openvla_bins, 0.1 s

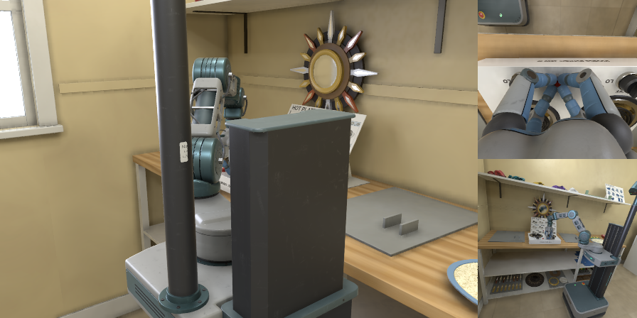R -15 43 1526, 2 97 25, 15 -25 96, 9, tips 0 -14 156, 15 0 156, 0 14 156, -13 0 156. Base. Camera 505, -2 -97 -25

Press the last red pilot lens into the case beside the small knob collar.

128 128 128 128 128 128 0 128 126 130 134 128 132 128 133 131 123 128 131 128 128 128
